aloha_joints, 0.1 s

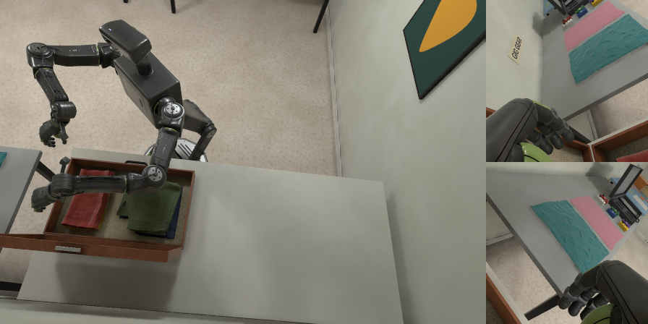R joints 112 15 -96 100 76 -99 108, 485 -25 307, 0 -1 -100, 90 -43 0, 28, tips 15 25 124, 21 68 126, 4 68 125, -12 69 121, -28 70 109. L joints 96 44 -73 74 92 -71 -6, 617 224 346, 6 -4 -100, -81 59 -7, 41, tips 15 -19 124, 21 -75 125, 4 -75 125, -12 -76 122, -27 -78 110. Torso joints 442. Base. Camera 399 913 1516, -36 -27 -90, -74 66 10
[1.669, 0.762, -1.271, 1.289, 1.600, -1.232, -0.099, 0.43, 0.015, -0.019, 0.124, 0.021, -0.075, 0.125, 0.004, -0.075, 0.125, -0.012, -0.076, 0.122, -0.027, -0.078, 0.110, 1.956, 0.262, -1.676, 1.754, 1.320, -1.722, 1.879, 0.29, 0.015, 0.025, 0.124, 0.021, 0.068, 0.126, 0.004, 0.068, 0.125, -0.012, 0.069, 0.121, -0.028, 0.070, 0.109, 0.442, 0.000, 0.000, 0.000]

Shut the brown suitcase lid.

[1.712, 0.825, -1.267, 1.366, 1.544, -1.248, 0.048, 0.44, 0.015, -0.018, 0.124, 0.021, -0.075, 0.125, 0.004, -0.076, 0.125, -0.012, -0.076, 0.122, -0.027, -0.078, 0.110, 1.959, 0.345, -1.670, 1.813, 1.304, -1.694, 1.809, 0.29, 0.015, 0.025, 0.124, 0.021, 0.069, 0.126, 0.004, 0.068, 0.125, -0.012, 0.069, 0.121, -0.028, 0.070, 0.109, 0.442, 0.000, 0.000, 0.000]
